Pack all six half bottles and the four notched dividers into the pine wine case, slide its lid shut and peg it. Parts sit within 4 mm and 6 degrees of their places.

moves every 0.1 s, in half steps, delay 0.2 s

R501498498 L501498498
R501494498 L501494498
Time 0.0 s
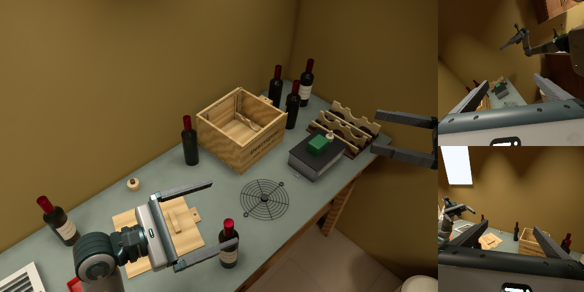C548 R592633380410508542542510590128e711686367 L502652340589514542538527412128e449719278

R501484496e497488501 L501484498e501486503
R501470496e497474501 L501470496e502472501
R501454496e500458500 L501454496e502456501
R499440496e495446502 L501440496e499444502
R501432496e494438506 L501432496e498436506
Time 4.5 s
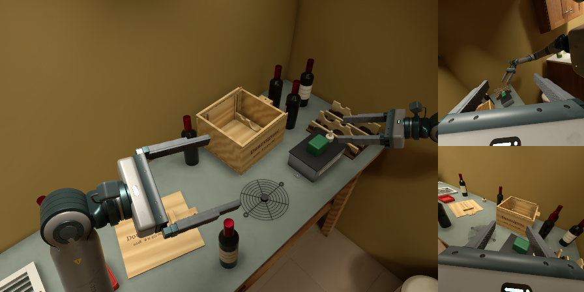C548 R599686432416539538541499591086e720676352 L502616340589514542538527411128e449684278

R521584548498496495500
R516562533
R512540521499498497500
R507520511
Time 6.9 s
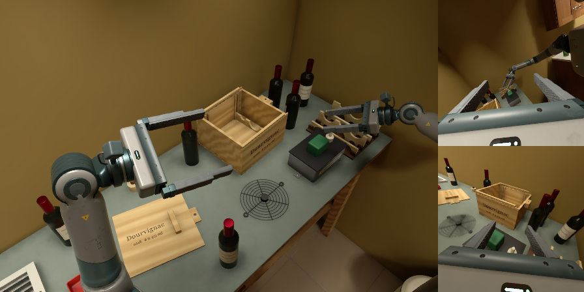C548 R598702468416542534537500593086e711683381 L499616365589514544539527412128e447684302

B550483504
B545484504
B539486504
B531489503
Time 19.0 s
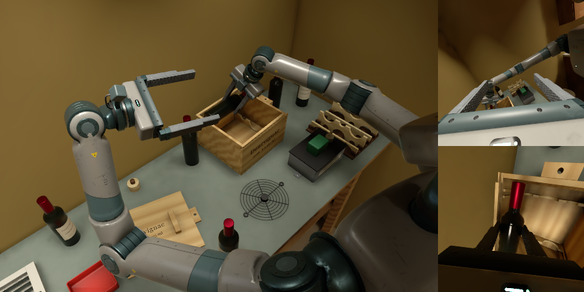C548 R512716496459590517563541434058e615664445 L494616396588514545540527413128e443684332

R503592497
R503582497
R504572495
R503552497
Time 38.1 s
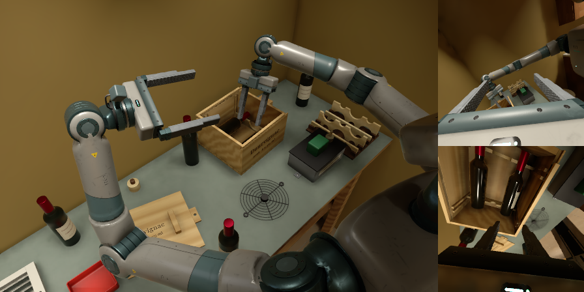C548 R528696459477591464584500446064e619653448 L494616396588514545540527413128e443684332

R510478474512470535500
R508480473512470535500
R509482471513470533500
R507486471515470534500
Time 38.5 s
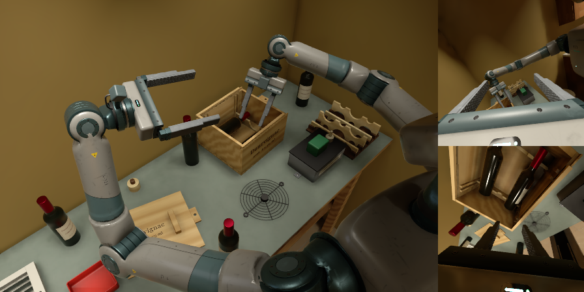C548 R529692454464587466590524464064e630657448 L494616396588514545540527413128e443684332

R508488469515470534500
R506492468515470534523
R507492466517470534500
R505496465517472534500
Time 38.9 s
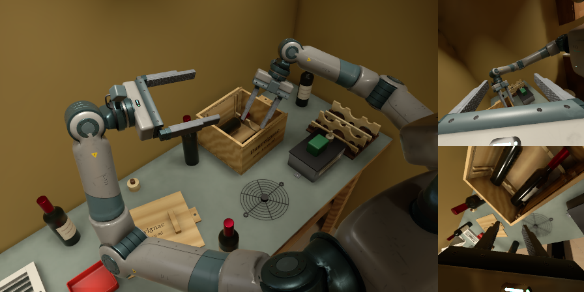C548 R530691449453582467588544484084e638662448 L494616396588514545540527413128e443684332

R505498465518472532500
R503500465518472532500
R504502463519472533500
R504506461519472533500
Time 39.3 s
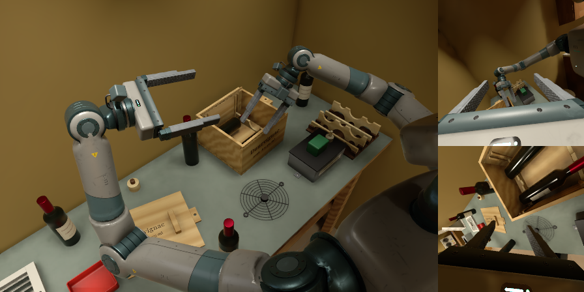C548 R530691444445576467581559501087e645668446 L494616396588514545540527413128e443684332

R505506459521472534500
R504508456522472532500
R502512456522474532500
R500514455522474532500
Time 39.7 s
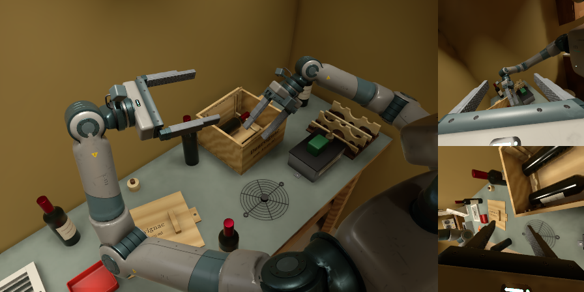C548 R531692436435568466564573524087e652676443 L494616396588514545540527413128e443684332

R499518452522474532500
R500518451524476533500
R500520449524476533500
R501522447524476533500
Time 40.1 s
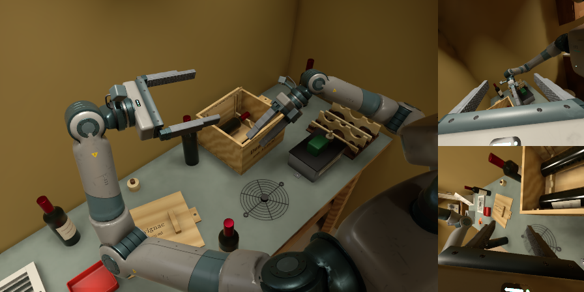C548 R530695428428560465544579543087e657684439 L494616396588514545540527413128e443684332

R499524446525476531500
R498526444526476532500
R495530440526478532500
R496532438526478532500
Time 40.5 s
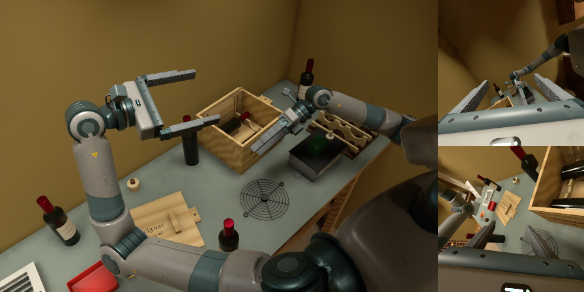C548 R530700419423551462522577560087e661693434 L494616396588514545540527413128e443684332

R495534434527478530500
R494534431529478530500
R493536429531480531500
R492538426531480531500
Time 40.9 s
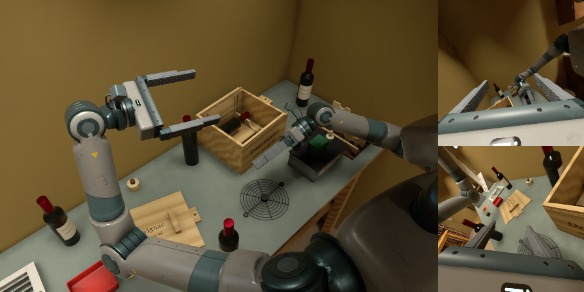C548 R529705410420544460503570572087e663702428 L494616396588514545540527413128e443684332

R492540422532482529500
R490542419532482529500
R488544414532484529500
R485544411532484529500
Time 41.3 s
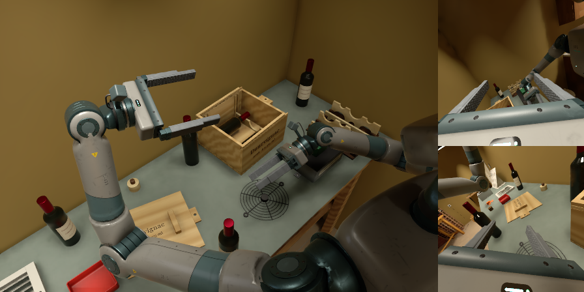C548 R527712397417537459483554583087e665711420 L494616396588514545540527413128e443684332

R484544404534486528500
R483544399535486526500
R482544392537488527500
R479544389537490527500
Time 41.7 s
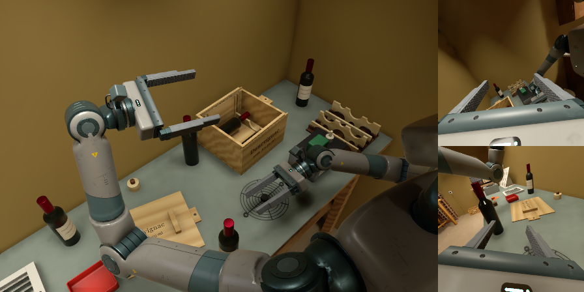C548 R524720382415531458468532589087e664720410 L494616396588514545540527413128e443684332

R477540393534494524500
R479532404531496520500
R486522426522496515500
R492514450515498510500
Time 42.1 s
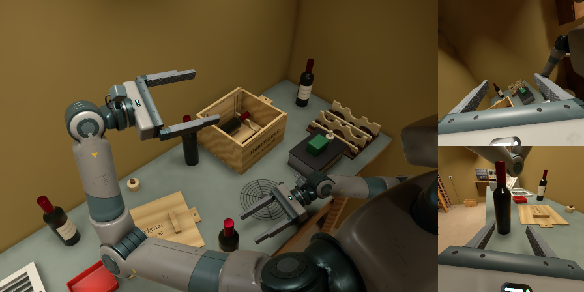C548 R520728364412527460461508592087e661730398 L494616396588514545540527413128e443684332

R496506473509498505500
hold
hold
hold
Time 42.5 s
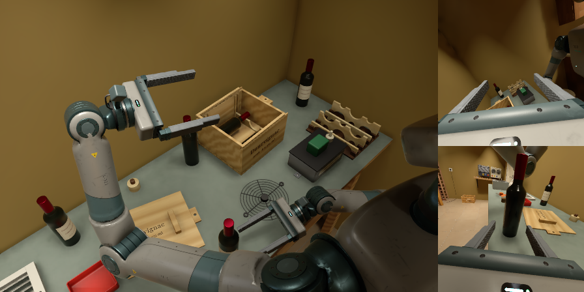C548 R518730357412526461460500592087e660733392 L494616396588514545540527413128e443684332

hold
hold
R502500501
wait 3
R499500497
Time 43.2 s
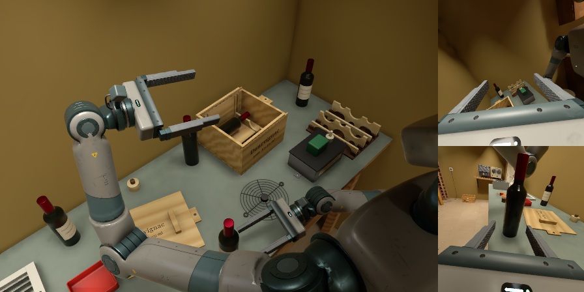C548 R518730357412526461459500591087e660733393 L494616396588514545540527413128e443684332

R493502497
R483504494
R472506489
R462510483
R454514480
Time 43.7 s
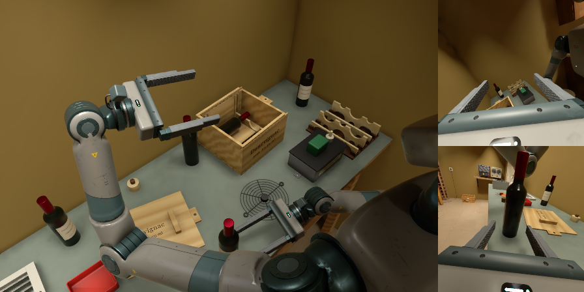C548 R516730357412526461459500591087e657734392 L494616396588514545540527413128e443684332

R451514477
R453514478
R460510480
R472508485
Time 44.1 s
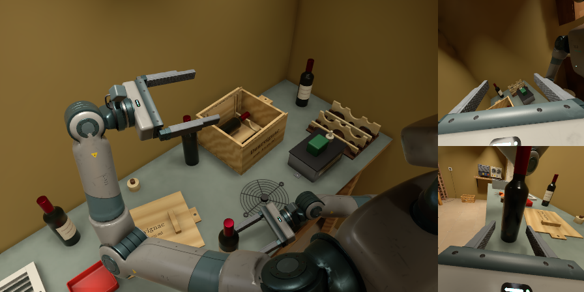C548 R508733354412526461459500591087e648737388 L493616396588514545540527413128e443684332

R480504490
R490502494
hold
hold
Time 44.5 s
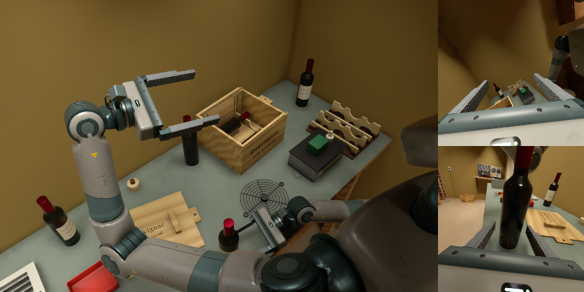C548 R503734351412526461459500591087e644738386 L494616396588514545540527413128e443684333

hold
R503498499500500500460
R503498499500500500460
R503498499500500500460
hold
R503498499500500500460
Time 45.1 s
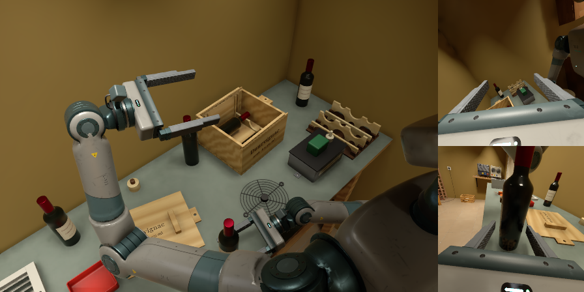C548 R502735351412526461459500591087e644739386 L494616396588514545540527413128e443684333

R503498499500500500460
R503498499500500500490
R503498499500500500490
R503498499500500500490
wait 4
R503492499
R504484501
R506466511501500498500
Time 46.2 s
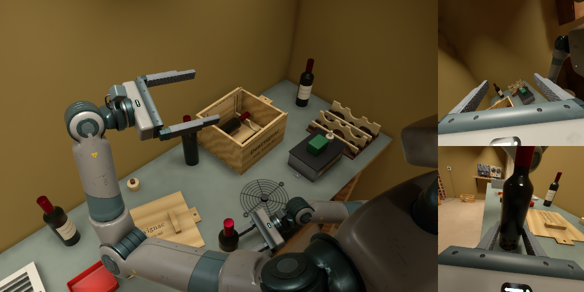C548 R502735351412526461459500591059e644739386 L493616396588514545540527413128e443684333

R510448523504498495500e485482539
R520434544508496490500e480466567
R528426566512496485500e479450595
R535422588514494480500
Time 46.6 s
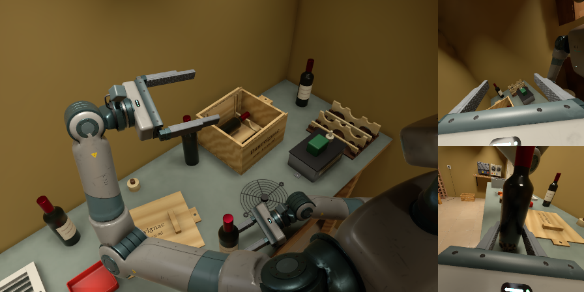C548 R504729354413531461459500591059e642736391 L493616395588514545540527413128e443684333

R538424601516494476500
R542426608517494472500
R541428610518494470500
R540426612519494469500
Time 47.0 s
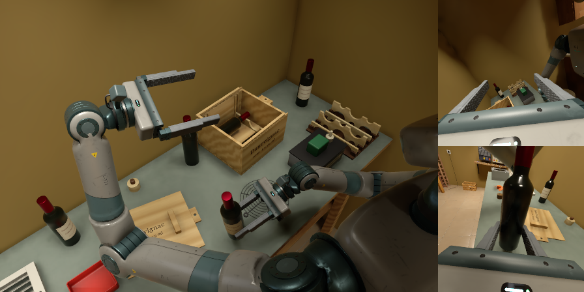C548 R509717371420546461455497589059e638723411 L493616396588514545540527413128e443684333

R539428616520494469500
R540430618520492469500
R539432620521492467500
R539434622519492467500
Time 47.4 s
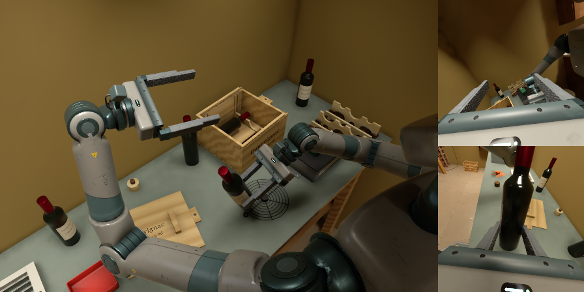C548 R516706390432565465451496587059e634702430 L493616396588514545540527413128e443684332

R536438623522494466500
R535442627522494466500
R535448631522494466500
R534452633523492464500
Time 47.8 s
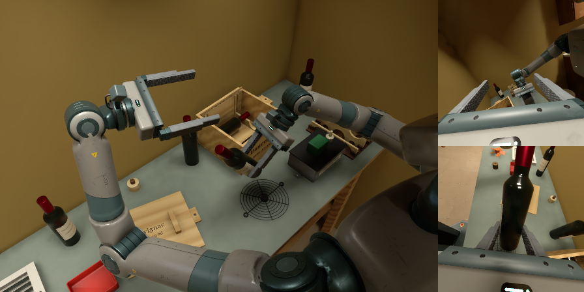C548 R522696411449581471446496584059e630680442 L493616396588514545540527413128e443684332

R533458637524492464500
R530466638525492463500
R530474640525492463500e463390513
R529484642526492465500e462390509
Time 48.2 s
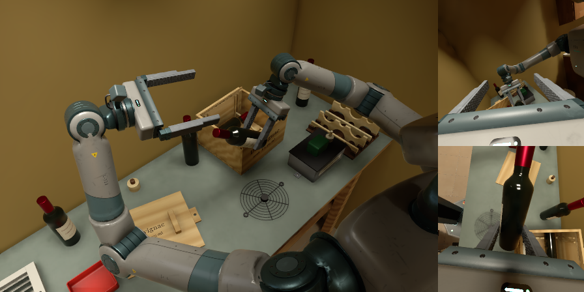C548 R527690434470594482441497581059e624662447 L494616396588514545540527413128e443684332

R528490644526492465500e463390503
R527498646526492467500e454406497
R527506646527492468500
R526514645527492470500
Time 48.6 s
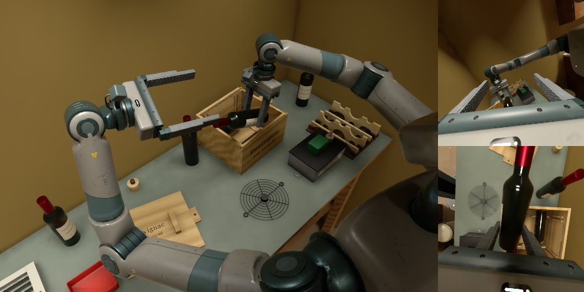C548 R531689458492600495436499577059e618643448 L494616396588514545540527413128e443684332

R524520642527492470500
R522522631523492473500
R519522612522494476500
R515516583517494483500
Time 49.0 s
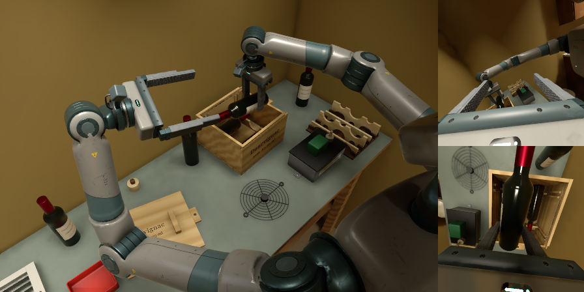C548 R534693482511599509433500574059e606637445 L493616396588514545540527413128e443684332

R513510556512496490500
R510504530
hold
R506496502500500500500
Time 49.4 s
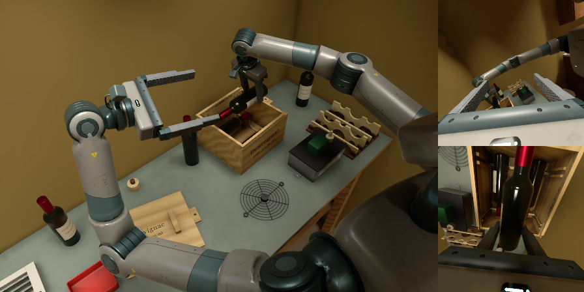C548 R536696493519597518431500572059e600636442 L493616396588514545540527413128e443684332

hold
hold
hold
R503502497
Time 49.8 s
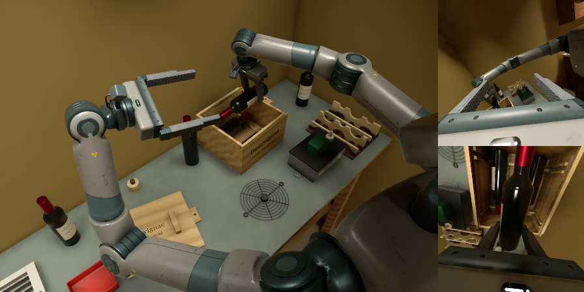C548 R536696494520596518431500572059e599636442 L493616396588514545540527413128e443684332

R503512497
R503532497
R503550497
R503570497
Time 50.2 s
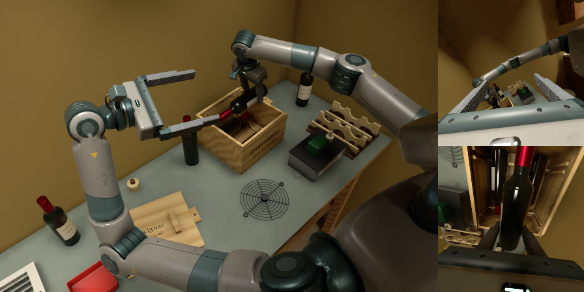C548 R536700494520596518431500572059e599638442 L494616396588514545540527413128e443684332

R504586495
R504594495499500504500
R503596497
R503596497
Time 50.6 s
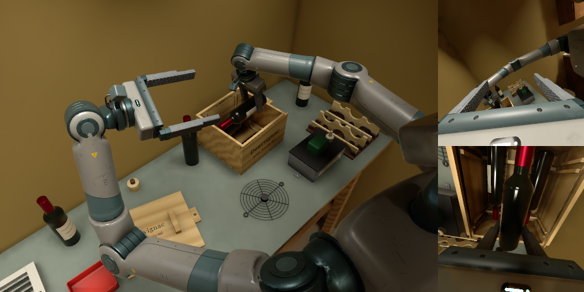C548 R536714494520596518431500572059e599646442 L493616396588514545540527413128e443684332

R501594496
R501584496
R501570496
R503552497
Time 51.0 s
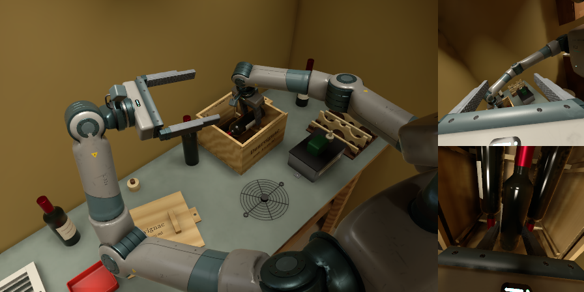C548 R536731494519597518431500572059e598655441 L494616396588514545540527413128e443684332

R504536495
R503520497
R503510497
hold
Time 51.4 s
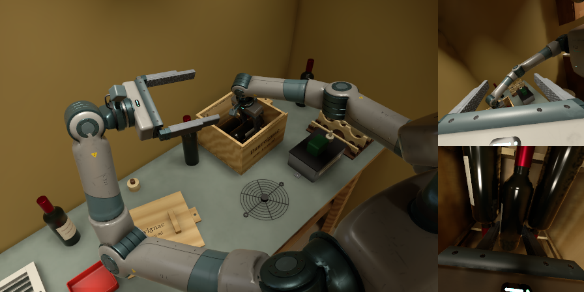C548 R536740494519597518431500572059e597660439 L494616396588514545540527413128e443684332

hold
hold
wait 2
R503498499500500500510
R503498499500500500505
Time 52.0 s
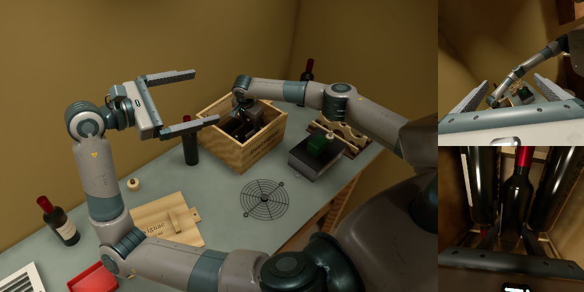C548 R536740494519597518431500572059e597660439 L494616396588514545540527413128e443684332

R503494497
R503488497
R505472498
R505456498
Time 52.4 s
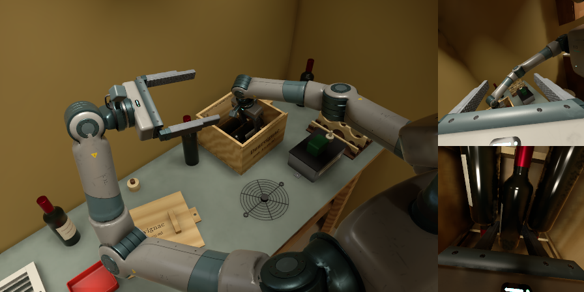C548 R536739494519597518431500572064e596660439 L493616396588514545540527413128e443684332

R503434497
R503414497
R503394499
R504382500
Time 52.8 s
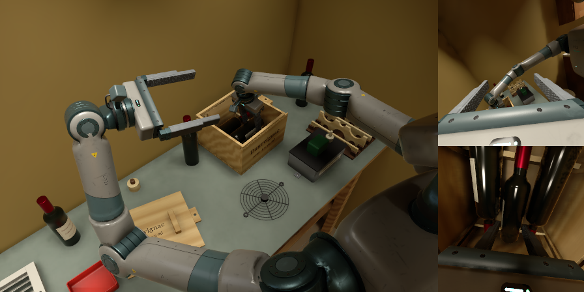C548 R536730494518597518431500572064e598655441 L494616396588514545540527413128e443684332

R501380496499500504500
R500386496496500509500
R495402492495498518500
R491422490494498526500
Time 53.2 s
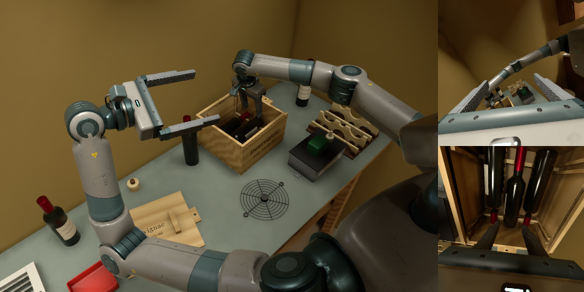C548 R535708494515597517431498572064e601644443 L493616396588514545540527413128e443684332

R485444488493496536500e557498520 Le501500503
R483456489491498541500
R483466489491498546500
R485470490492500548500
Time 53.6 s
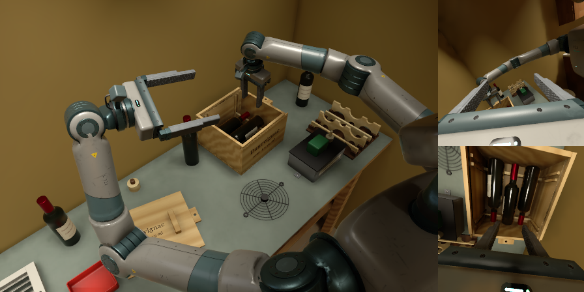C548 R533700492498599514430489571064e611641446 L494616396588514545540527413128e443684332

R488472493494502549500
R491472496494502549500
R494474498494504549500
R497476501497506548500
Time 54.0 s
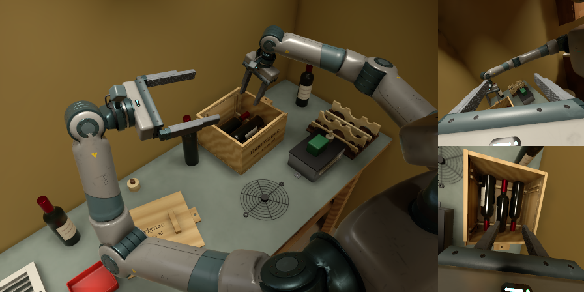C548 R530695491471595510436473572064e626646449 L494616396588514545540527413128e443684332

R501478503497508548500
R504478506497510548469
R508478507497512548500
R512480509499514547500
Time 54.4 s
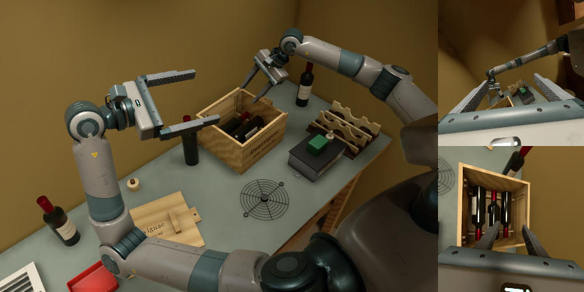C548 R529691492443582511451456576037e641654449 L494616396588514545540527413128e443684332

R515482510499514547500
R521484512499516547500
R527488515500518545500
R530490516500520545500
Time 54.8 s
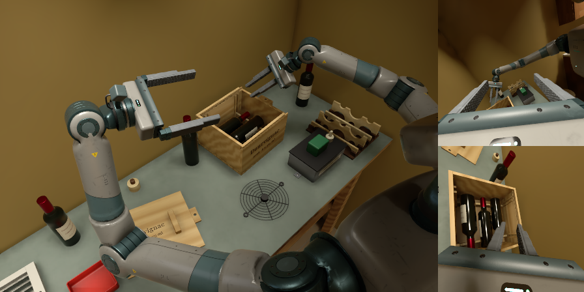C548 R531688494427566515469447579033e655664446 L494616396588514545540527413128e443684332

R534492517499522542500
R538492519499524542500
R543494521497524542500
R550498521497526542500
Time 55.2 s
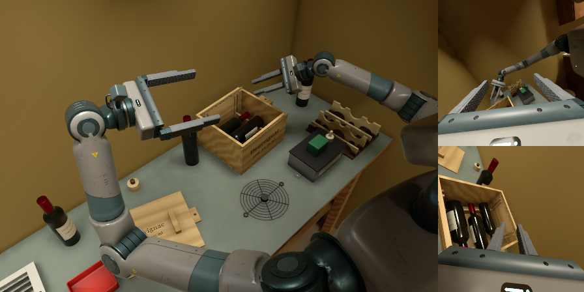C548 R537687497415546525493443582033e668675441 L494616396588514545540527413128e443684332

R558502522498528540500
R565506521496530537500
R571510521493532534500
R578514519492534533500
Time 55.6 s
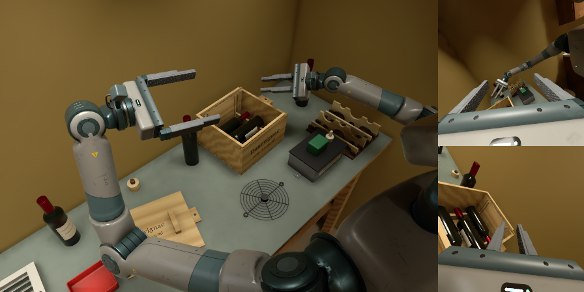C548 R546688502412527539520446582033e678685433 L494616396588514545540527413128e443684332

R587520519488536530500
R597524516487536527500
R608530514483538521500
R618536511479538515500
